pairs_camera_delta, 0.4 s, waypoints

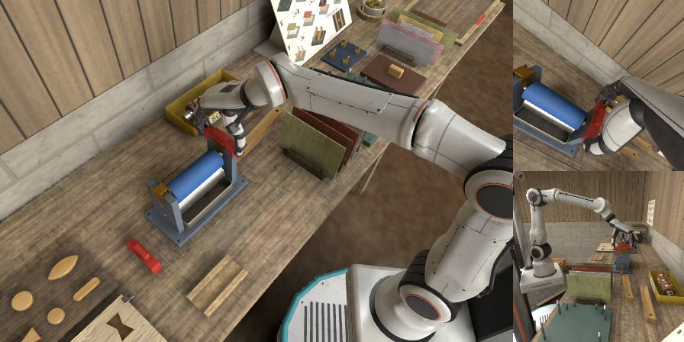R -90 -83 961, -5 58 81, -77 -54 33, 93, tips 21 9 177, 33 124 178, 9 123 178, -14 61 79, -31 60 72. Base. Camera 915, 5 -58 -82

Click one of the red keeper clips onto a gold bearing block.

position x=+1 y=+0 z=-1 rotation rx=+0.0 ry=+0.0 rz=+0.0 grip=-18 thumb thumb_x=+1 thumb_y=+7 thumb_z=+0 index index_x=+0 index_y=-4 index_z=+0 middle middle_x=+0 middle_y=-4 middle_z=+0 ring ring_x=+0 ring_y=+0 ring_z=+0 little little_x=+1 little_y=+0 little_z=+0
